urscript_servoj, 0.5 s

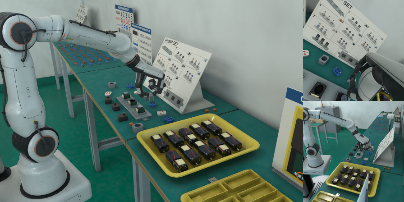R joints -9 -5 117 -42 44 37, 595 30 78, 1 -2 -100, 94 -35 2, 7, tips 24 46 155, 26 84 156, 9 64 89, -15 61 80, -31 59 73. Torso joints 308. Base. Camera -145 -846 585, 59 69 -42, 76 -65 -2
servoj([-0.1517, -0.0874, 2.0422, -0.7292, 0.7667, 0.6443])
rq_move(243)
set_thumb([0.024, 0.046, 0.155])
set_index([0.026, 0.084, 0.156])
set_middle([0.009, 0.064, 0.089])
set_ring([-0.015, 0.061, 0.080])
set_little([-0.031, 0.059, 0.073])
set_torso([0.308])
set_base([0.000, 0.000, 0.0000])

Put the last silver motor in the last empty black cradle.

servoj([-0.3800, -0.1043, 2.0699, -0.8182, 0.8497, 0.7732])
rq_move(255)
set_thumb([0.026, 0.056, 0.151])
set_index([0.027, 0.075, 0.152])
set_ring([-0.014, 0.061, 0.079])
set_little([-0.030, 0.059, 0.073])
set_base([0.000, 0.000, 0.0001])
